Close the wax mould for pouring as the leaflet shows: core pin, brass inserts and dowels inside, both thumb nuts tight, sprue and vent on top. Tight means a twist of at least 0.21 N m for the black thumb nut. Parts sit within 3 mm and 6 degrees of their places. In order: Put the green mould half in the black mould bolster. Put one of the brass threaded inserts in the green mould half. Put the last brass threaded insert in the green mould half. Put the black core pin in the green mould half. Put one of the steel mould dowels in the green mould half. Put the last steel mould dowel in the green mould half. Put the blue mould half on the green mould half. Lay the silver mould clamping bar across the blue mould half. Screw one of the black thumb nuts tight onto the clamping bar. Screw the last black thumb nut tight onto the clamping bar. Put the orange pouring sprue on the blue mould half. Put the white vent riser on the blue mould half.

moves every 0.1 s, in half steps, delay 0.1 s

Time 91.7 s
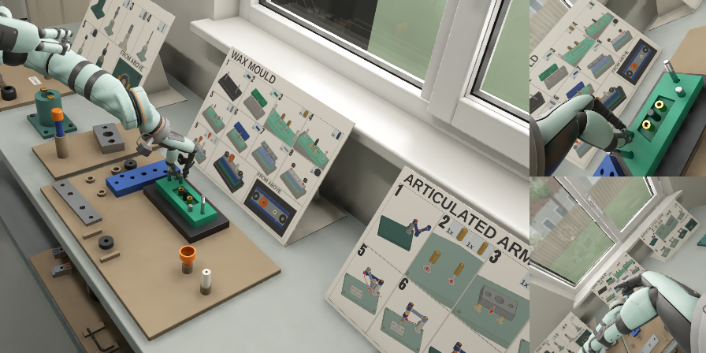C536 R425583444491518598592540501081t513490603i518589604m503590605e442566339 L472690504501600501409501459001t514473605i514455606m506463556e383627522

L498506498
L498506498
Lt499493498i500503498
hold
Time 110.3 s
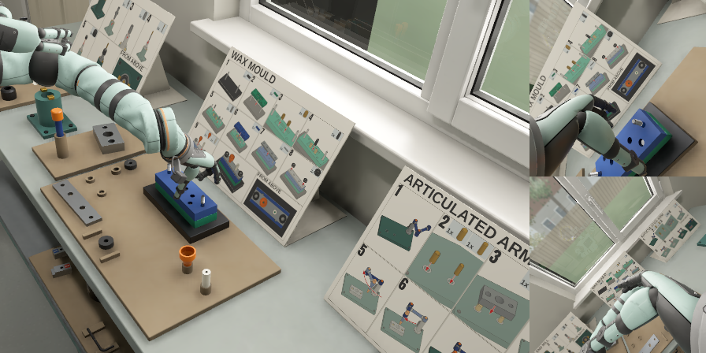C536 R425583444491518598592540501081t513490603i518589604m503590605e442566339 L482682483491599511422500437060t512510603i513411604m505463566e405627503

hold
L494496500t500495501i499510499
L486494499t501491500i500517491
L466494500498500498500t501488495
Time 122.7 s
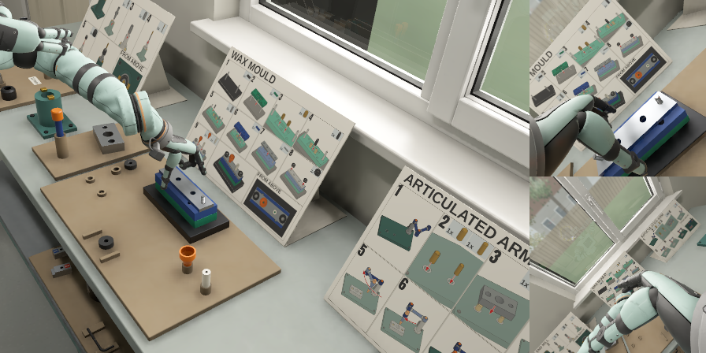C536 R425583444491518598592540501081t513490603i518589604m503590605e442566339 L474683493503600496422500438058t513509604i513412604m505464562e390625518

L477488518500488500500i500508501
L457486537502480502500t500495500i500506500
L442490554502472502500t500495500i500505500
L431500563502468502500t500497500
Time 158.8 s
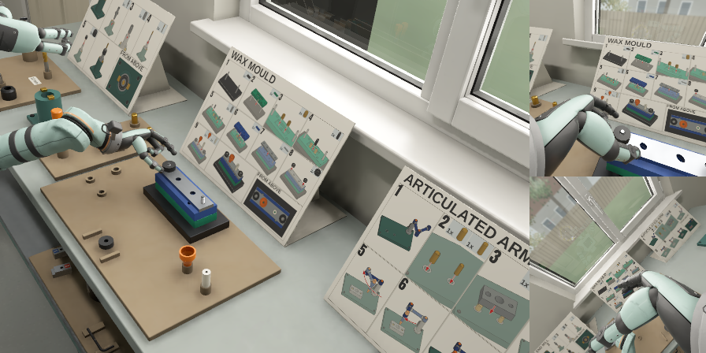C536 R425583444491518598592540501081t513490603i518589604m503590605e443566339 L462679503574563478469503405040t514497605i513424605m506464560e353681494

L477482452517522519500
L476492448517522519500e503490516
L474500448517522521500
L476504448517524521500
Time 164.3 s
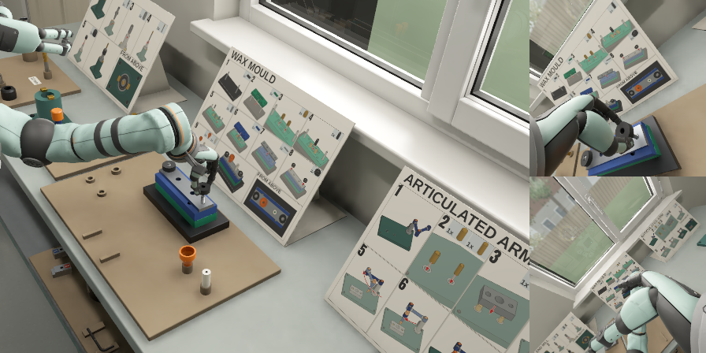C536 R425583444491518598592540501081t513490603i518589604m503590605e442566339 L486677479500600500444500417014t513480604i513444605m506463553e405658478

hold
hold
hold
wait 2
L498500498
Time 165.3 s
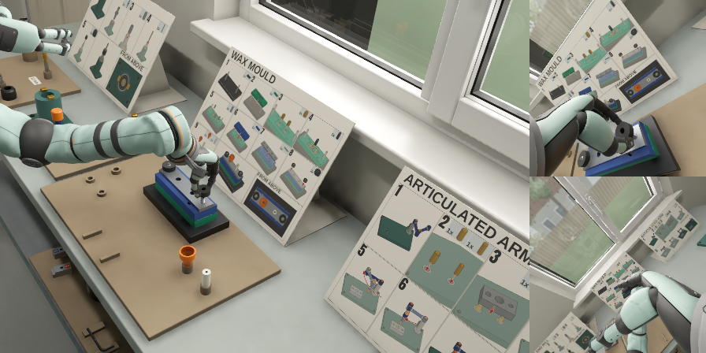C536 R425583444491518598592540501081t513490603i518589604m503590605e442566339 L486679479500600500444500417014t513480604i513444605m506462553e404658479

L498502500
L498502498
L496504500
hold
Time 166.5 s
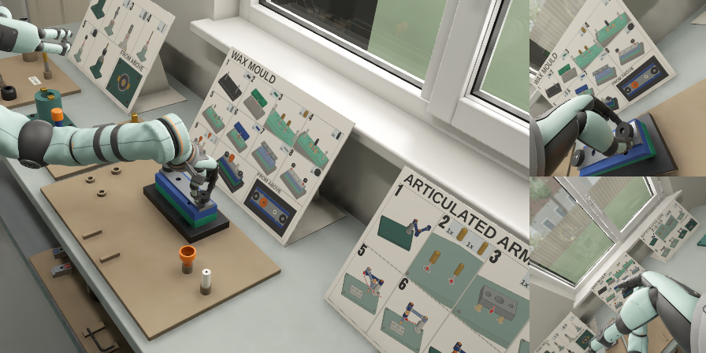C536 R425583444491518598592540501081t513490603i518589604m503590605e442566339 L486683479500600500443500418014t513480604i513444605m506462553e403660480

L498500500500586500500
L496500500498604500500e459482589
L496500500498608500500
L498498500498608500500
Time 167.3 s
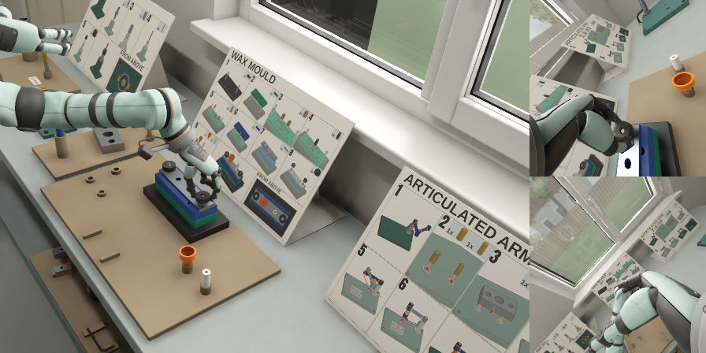C536 R425583444491518598592540501081t513490603i518589604m503590605e442566339 L486683478500600500403500523014t514480604i513443605m506462553e393653501

hold
Lt500490498i502510498
L498498500t500497499i501503499
L498496500t500501500i500499500
hold
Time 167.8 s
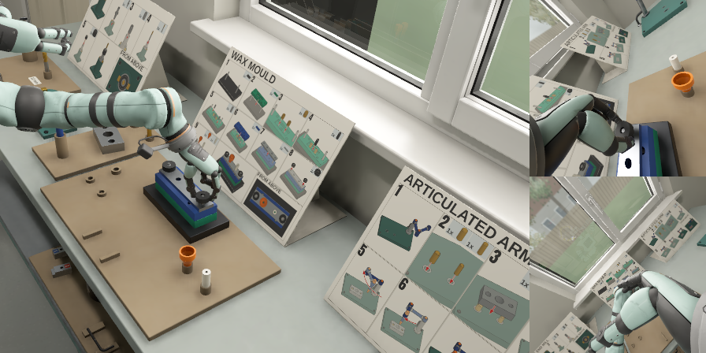C536 R425583444491518598592540501081t513490603i518589604m503590605e442566339 L486683479500600500403500523015t515481604i513442605m506462553e393653502

Lt499502500i499498500
Lt499502500
L500496498t499506500i500494500m500500501
L510498495t499508500i500491500m500501505
L519500493m500500505
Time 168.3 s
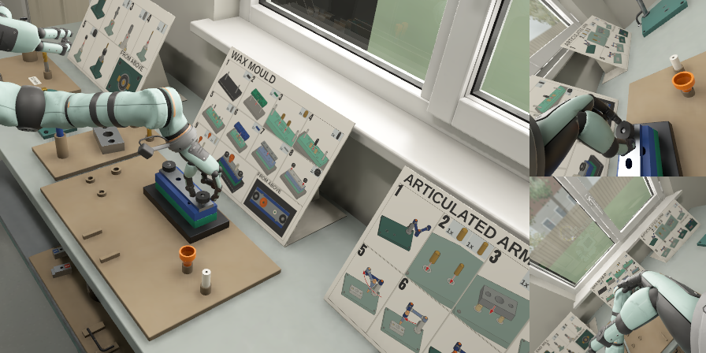C536 R425583444491518598592540501081t513490603i518589604m503590605e442566339 L487683478500600500403500523024t514486604i512436605m506463554e394653501

L524500508500496502500m499500505
L526498522500490500500t499500500m499500505
L533498516502486498500
L538496501502486500500t498494500
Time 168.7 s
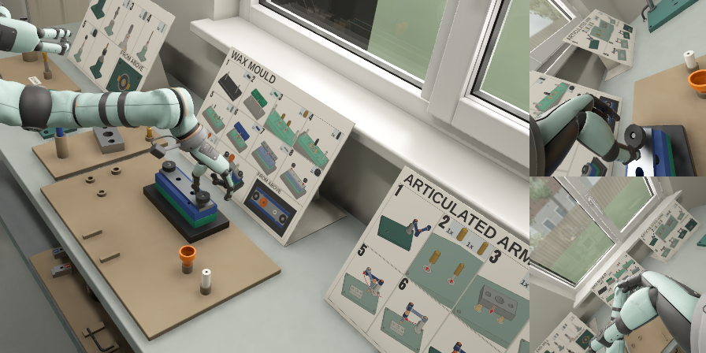C536 R425583444491518598592540501081t513490603i518589604m503590605e442566339 L493683481500600500401500517035t512496604i512432605m505463561e399650498

L531496482500486500500t500492500m500500501
L518496467500486498500t502492500m500500501
L499496464500486498500t504495500
L480496467500486498500t506498500
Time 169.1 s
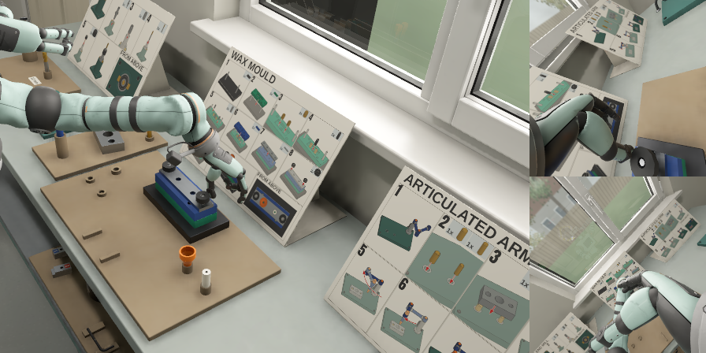C536 R425583444491518598592540501081t513490603i518589604m503590605e442566339 L497683477499600500400500507025t510485604i512432605m505463562e403649493

L465496481502486498500t505502501
L458498499502486500500t503505501
L465498519500486500500t500507501
L476498532498488500500t498507500
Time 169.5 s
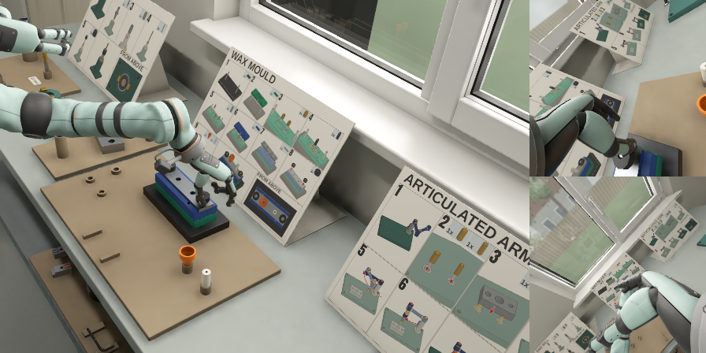C536 R425583444491518598592540501081t513490603i518589604m503590605e442566339 L491683475500600500400500498024t517484604i512432605m505463562e399653495

L491500541500488502500t495507500
L509500543500486500500t492505500
L526498532500486500500t491499500
L535496515500488500500t493494500
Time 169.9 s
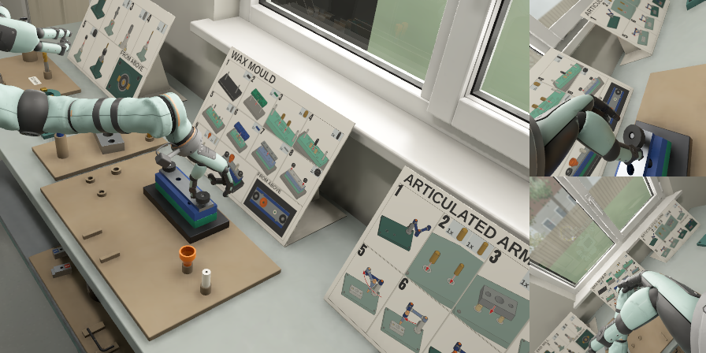C536 R425583444491518598592540501081t513490603i518589604m503590605e442566339 L490684483500600500401500487038t515498604i512432605m505463562e396653498

L534496494502488500500t496491500
L528496476502486498500t500491500
L511494465500486498500t503493500
L491494461500486498500t506495500
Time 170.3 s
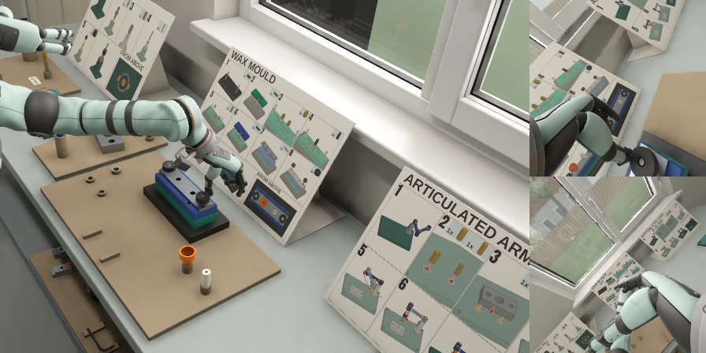C536 R425583445491518598592540501081t513490603i518589604m503590605e442566339 L497684482500600500402500478029t505489604i512432605m505463562e402650493

L474496470500486500500t507501500
L461498485500486500500t507506501
L458500505500486500500t504511501
L462500525502486500500t500513501
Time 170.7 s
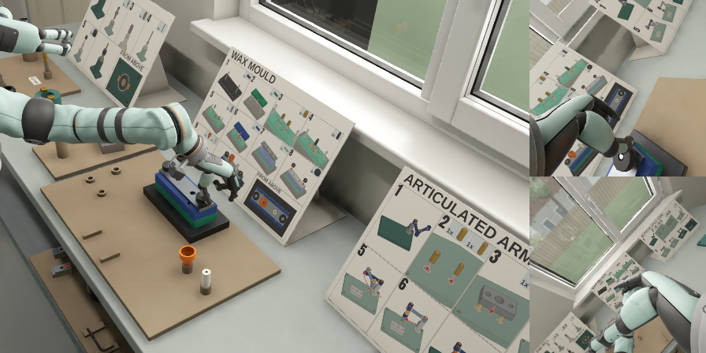C536 R425583444491517598592540501081t513490603i518589604m503590605e442566339 L491683477500600500406500467022t518483604i512432605m505463562e399655492

L479500539502486500500t497511501
L497500544500488500500t493507500
L515500539500488502500t492501500
L528498526500486500500t492496500
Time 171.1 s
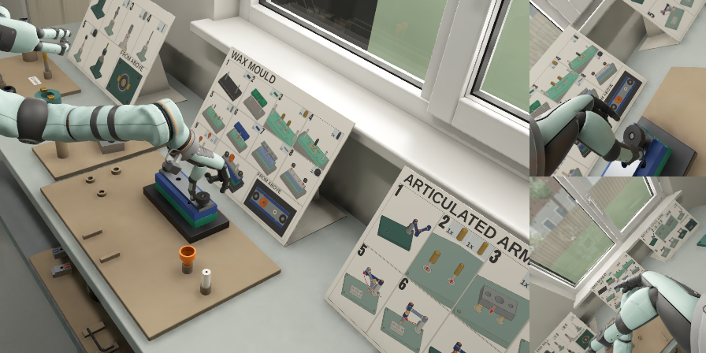C536 R425583444491518598592540501081t513490603i518589604m503590605e442566339 L489684484500600500409500459038t516499604i512432605m505463562e397656494

L534496504500486500500t496493500
L533496484500488500500t500492500
L520496469502488498500t503492501
L503496460502486498500t508493501
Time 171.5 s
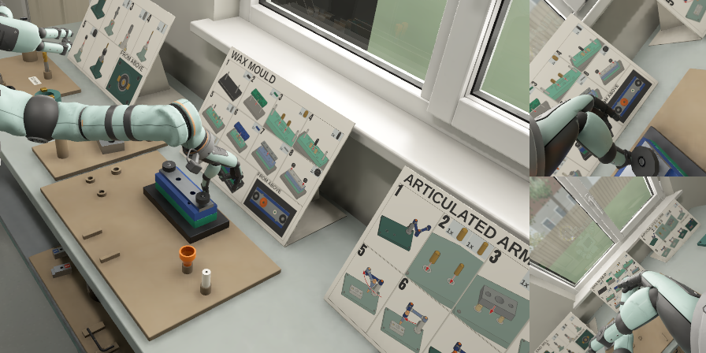C536 R425583445491518598592540501081t513490603i518589604m503590605e442566339 L496684484500600500414500449028t503488603i512432605m505463562e404652489

L483496463500484500500t511499502
L468498472500486500500t510505501
L459500491500486500500t506511501
L457500511500486500500t501513501
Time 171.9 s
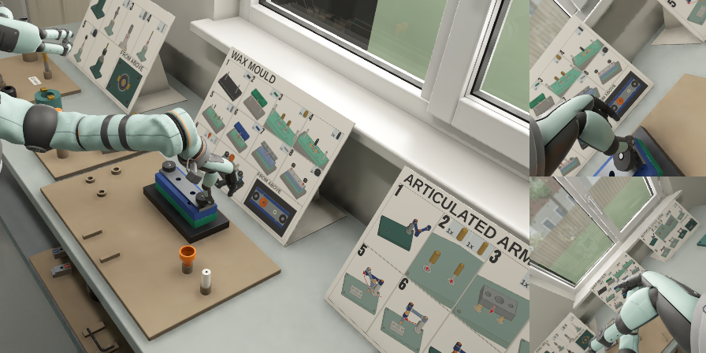C536 R425583444491517598592540501081t513490603i518589604m503590605e442566339 L491684479500600500420500440022t519482604i512432605m505463562e402656486

L468498530500486500500t497512500
L483498541500488500500t494508500
L503498540500488500500
L520500533500486500500t493497500
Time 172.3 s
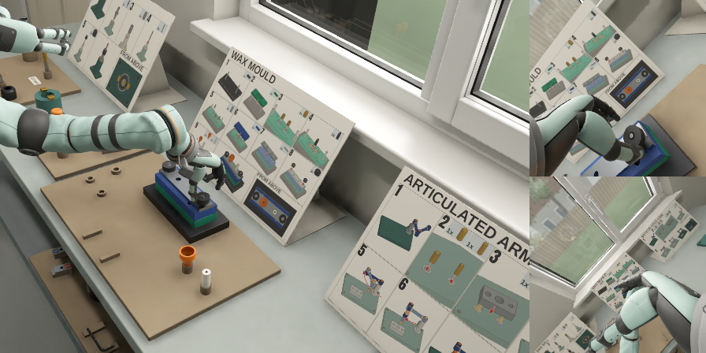C536 R425583444491518598592540501081t513490603i518589604m503590605e442566339 L488684486500600500426500433040t516501604i512432605m505463562e400658488

L531498518502486500500t494491500
L536498499502486500500t499489500
L528496478500486500500t503490500e532474472
L515496463500486500500t508492501
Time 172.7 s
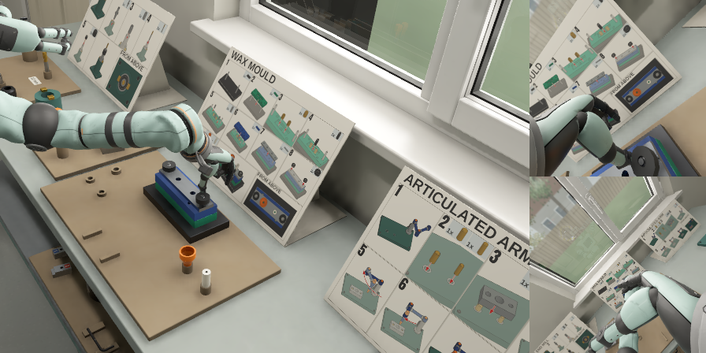C536 R425583445491518598592540501081t513490603i518589604m503590605e443566339 L493684488499600500433500426031t503491603i512432605m505463562e404654486

L495496460500486498500t510498501
L477496464500486498500t509504501
L461498479500486500500t506509501
L456498495500488500500t501512501
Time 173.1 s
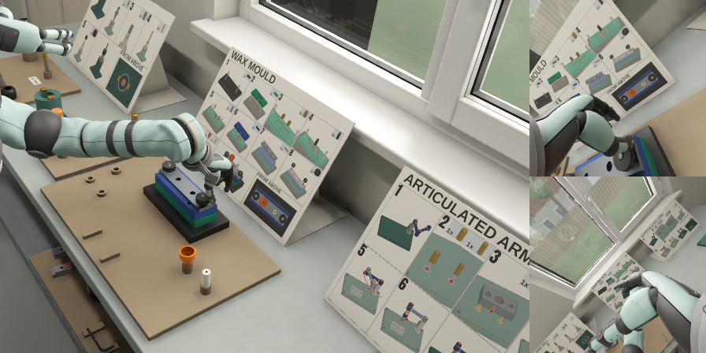C536 R425583444491518598592540501081t513490603i518589604m503590605e442566339 L492684481500600500441500420020t517480604i512432605m505463562e406654481

L464500493500492500500t496511501
L477500486t494509501
L489498487t494504500
Lt497499500
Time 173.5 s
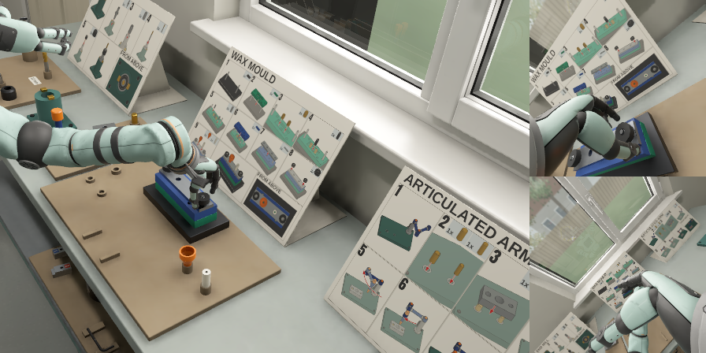C536 R425583444491518598592540501081t513490603i518589604m503590605e442566339 L486684479500600500445500417033t515494605i512432605m505463562e403660479

Lt498497500
Lt499497500
hold
hold
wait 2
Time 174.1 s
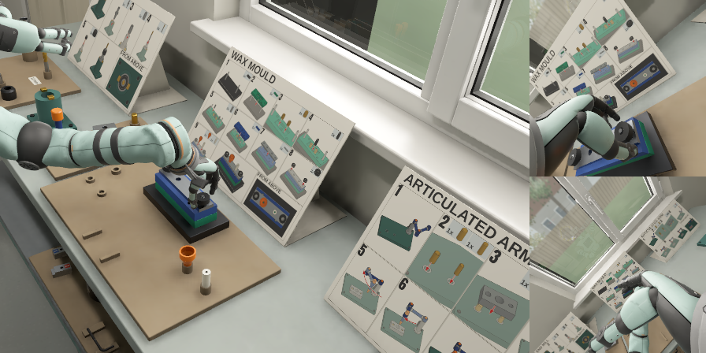C536 R425583444491518598592540501081t513490603i518589604m503590605e442566339 L486684479500600500445500417030t513491605i512432605m505463562e403660479

L503496508
L505496520
L496498530
L487498535
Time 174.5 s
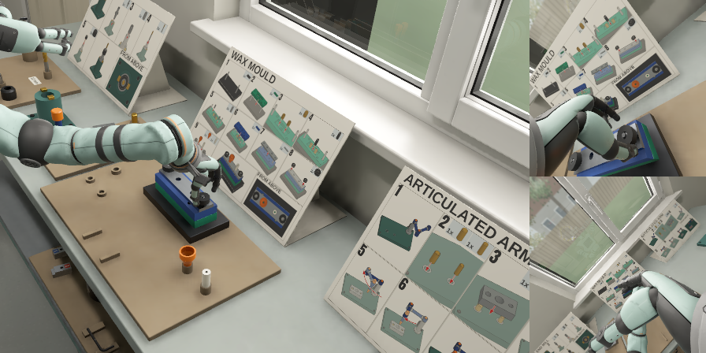C536 R425583444491518598592540501081t513490603i518589604m503590605e442566339 L487684481500600500445500417032t513492605i512432605m505463562e403659480

L497496538502500500500
L513496537t499494500
L528498522t501492500
L538498503t503491500
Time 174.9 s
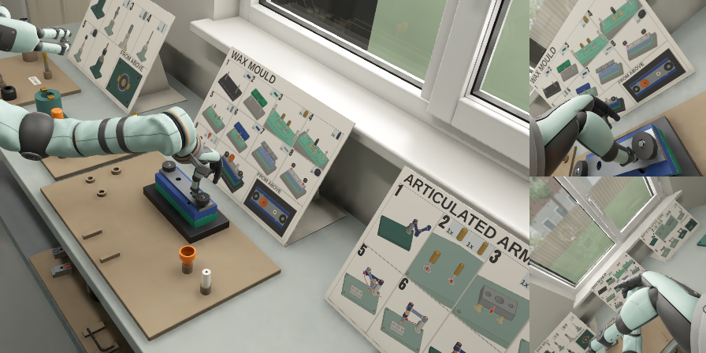C536 R425583444491518598592540501081t513490603i518589604m503590605e442566339 L489684489500600500445500417033t508493604i512432605m505463562e404656484

L533496480t505492500e529468486
L521496463t507497500
L499496458
L479496462t503504500
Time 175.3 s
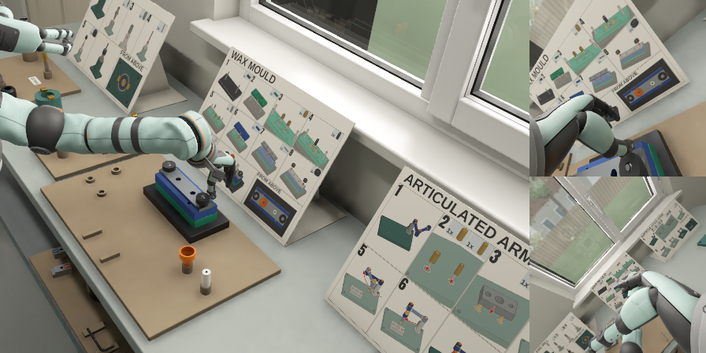C536 R425583444491518598592540501081t513490603i518589604m503590605e442566339 L494684484500600501445500417022t515482604i512432605m505463562e408653480

L463496479t501506500
L456498497t498509500
L461498517t494509500
L473498534t492506500
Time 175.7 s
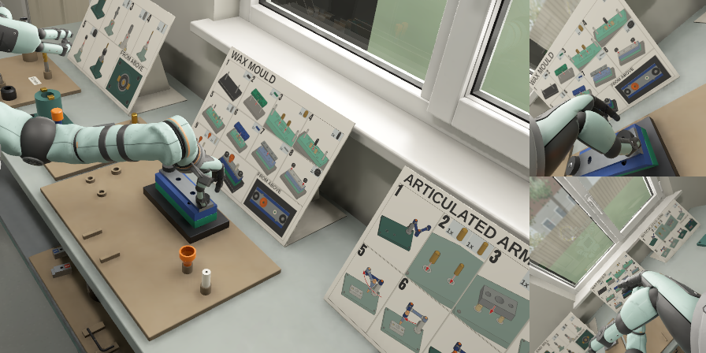C536 R425583444491517598592540501081t513490603i518589604m503590605e442566339 L487684482500600500445500417032t521492604i512432605m505463562e403659481

L493498544t491501500
L515498543t491496500
L532498530t491491500
L541498509t498490500
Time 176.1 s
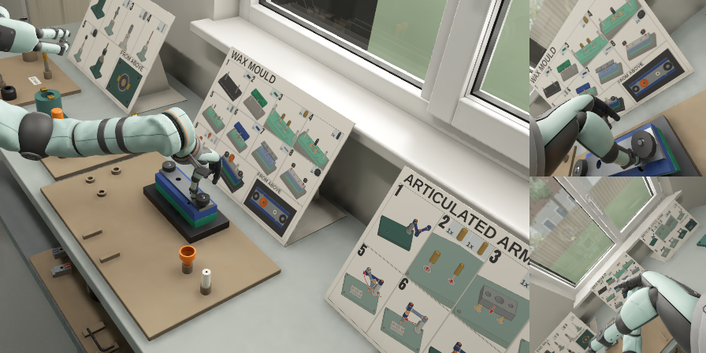C536 R425583444491518598592540501081t513490603i518589604m503590605e442566339 L487684489500600500445500417037t508497604i512432605m505463562e402658484

L535498482t502492501
L521496461t505495501
L497494454t506499501
L477494456t505504501e493516491
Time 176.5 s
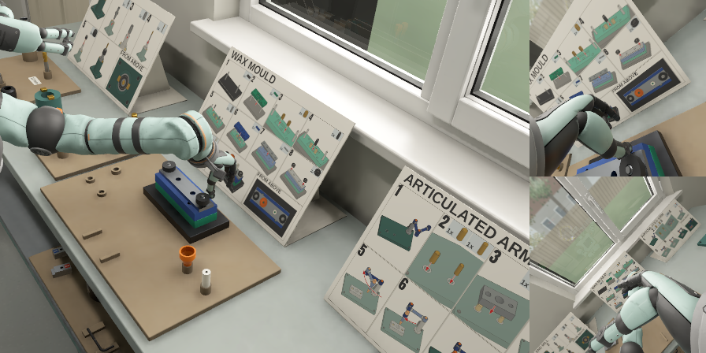C536 R425583444491518598592540501081t513490603i518589604m503590605e442566339 L494684484500600501445500417019t510479604i512432605m505463562e408653479

L462498471t504510501
L453500491t499513501
L461500491t495517501
L471500486500500500500t491523501
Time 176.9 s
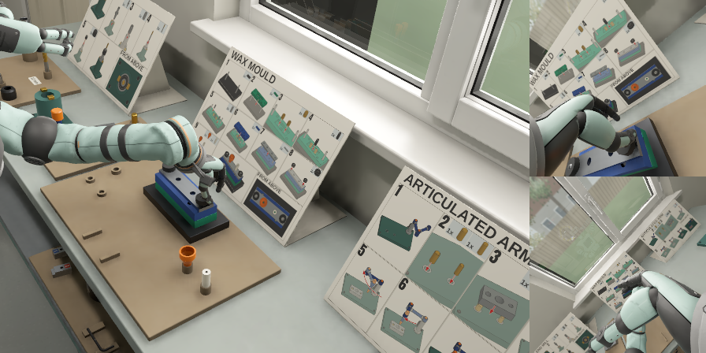C536 R426583444491518598592540501081t513490603i518589604m503590605e442566339 L488684480501600500445501416013t525474603i512432605m505463562e405657480

L477500488497496490500t485527501
L482502495494488477500t483526499
L490500499494484473500t492505499
L496500502494482473500t499494500
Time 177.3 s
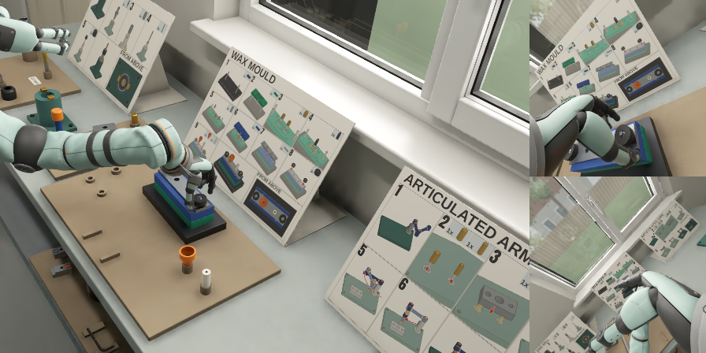C536 R424583444491518598592540501081t513490603i518589604m503590605e442566339 L485684479514599497452504412040t510500603i512432605m505463562e399664480

L496500502492482473500t503490501
L494500500492484473500
L492498499492484473500
L492498499492482471500
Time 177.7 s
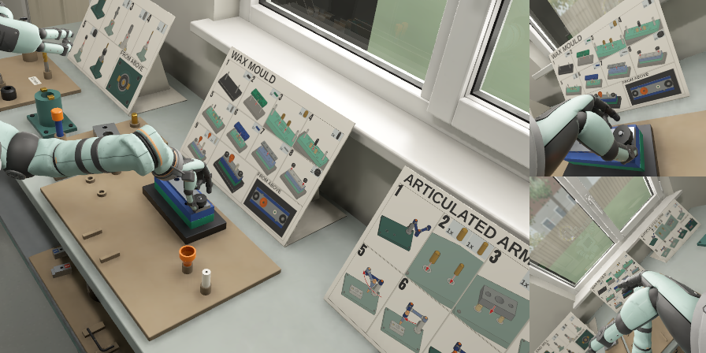C536 R425583444491518598592540501081t513490603i518589604m503590605e442566339 L485685479532595495464507407031t512491604i512432605m505463562e395668481

L494498498494482471500e482514505
L494500498494482473500
L496500500492482473500
L496500498492484473500
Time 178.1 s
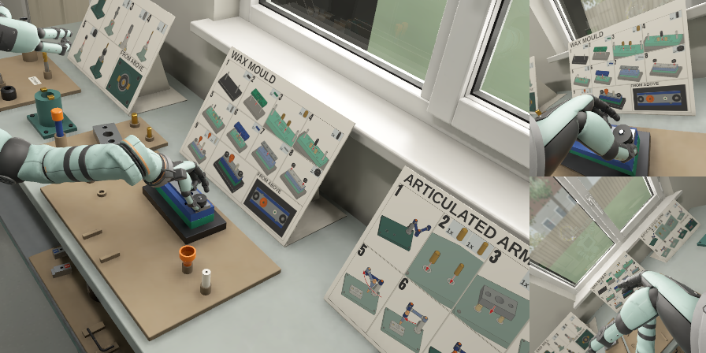C536 R425583444491518598592540501081t513490603i518589604m503590605e442566339 L485685479552585496479508403030t513490604i512432605m505463562e390672481

L494500498494484473500
L494500498494482471500
L494500500492482471500
L494500500492482473500
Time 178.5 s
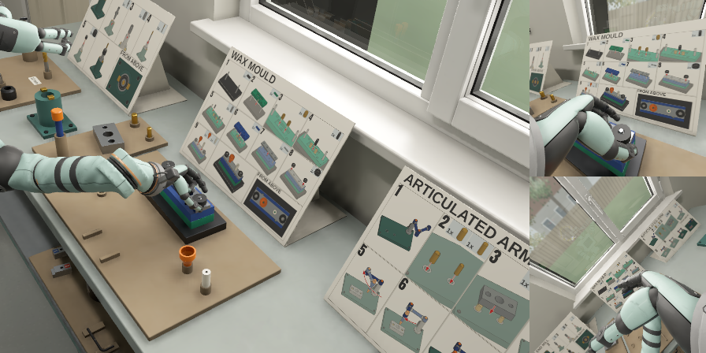C536 R425583444491518598592540501081t513490603i518589604m503590605e442566339 L484685479569572499493505400030t513490604i512432605m505463562e386676479

L496500498494482473500e486516473
L498500498494484473500
L496500498497490484500
hold
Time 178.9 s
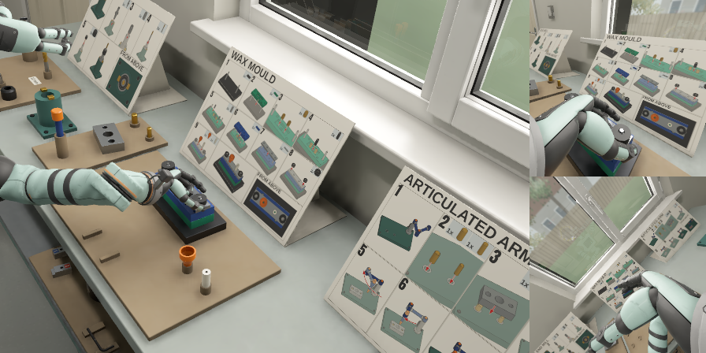C536 R425583444491518598592540501081t513490603i518589604m503590605e442566339 L484685479581558505506500400030t513490604i512432605m505463562e382679475

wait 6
L498496500
hold
hold
hold
hold
L498494498
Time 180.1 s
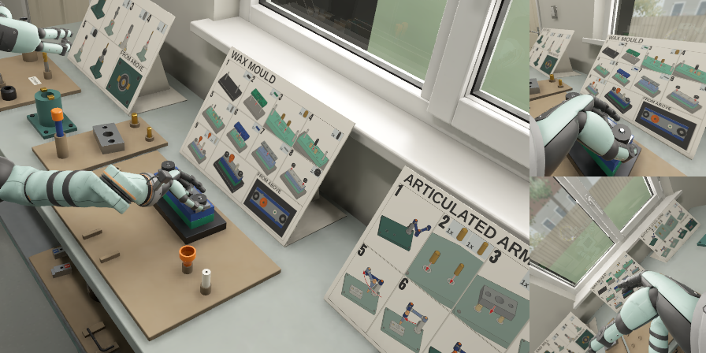C536 R425583444491518598592540501081t513490603i518589604m503590605e442566339 L484685479582558506506501400030t513490604i512432605m505463562e382679474

L498490498
L498482500
L498476500
L498476500
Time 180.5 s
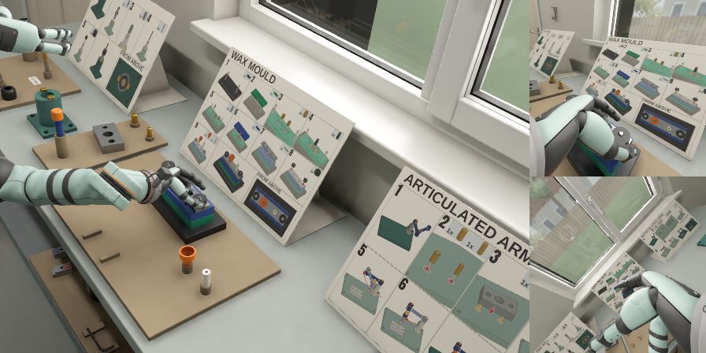C536 R425583444491518598592540501081t513490603i518589604m503590605e442566339 L484682479582558506506501400030t513490604i512432605m505463562e382679474

L498476500
L498482498
L498488498
hold
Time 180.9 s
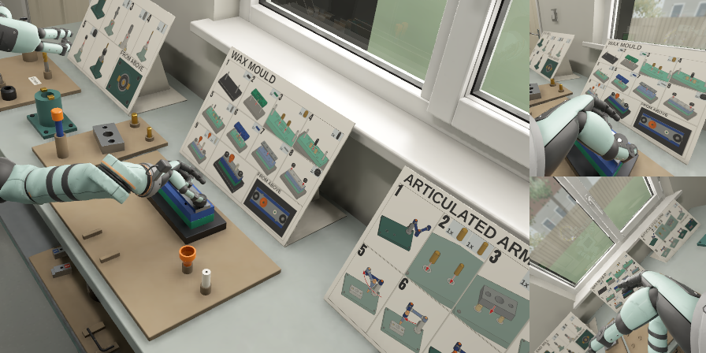C536 R425583444491518598592540501081t513490603i518589604m503590605e443566339 L484679479582558506506501400030t513490604i512432605m505463562e383679473

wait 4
L498496500
hold
hold
L498496500500502500500
L498496500502506502500
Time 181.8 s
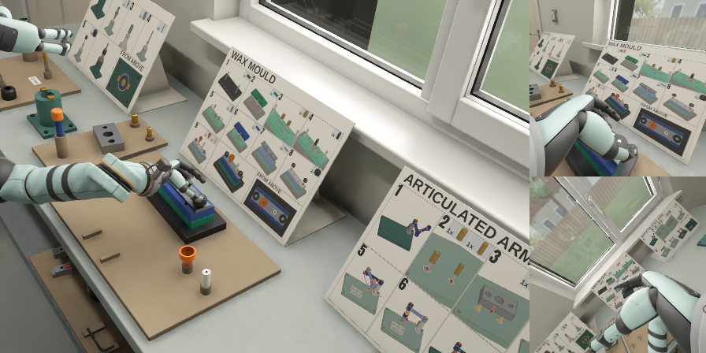C536 R425583444491518598592540501081t513490603i518589604m503590605e442566339 L484678479582558506506501400030t513490604i512432605m505463562e383679473

L500496500505512508500
L500496500509518513500
L498496500511522515500
L498496500511526517500
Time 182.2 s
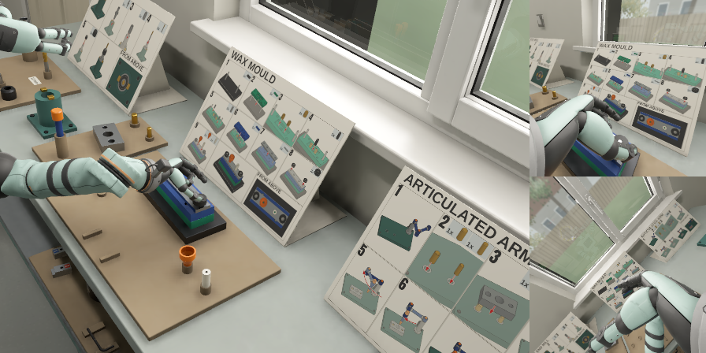C536 R425583444491518598592540501081t513490603i518589604m503590605e443566339 L484679478576564499493507400030t513490604i512432605m505463562e383678478

L500494502513526517500e503482540
L500494500513526517500
L500494500513528519500
L500494500513528519500
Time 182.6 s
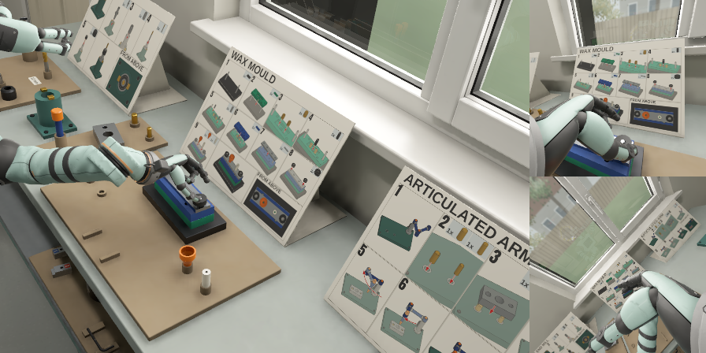C536 R425583444491518598592540501081t513490603i518589604m503590605e442566339 L484679478567573492475513404030t513490604i512432605m505463562e383675484

L500496500513528519500
L500496498513530519500
L500494498513530519500e512472535
L500494500513528519500
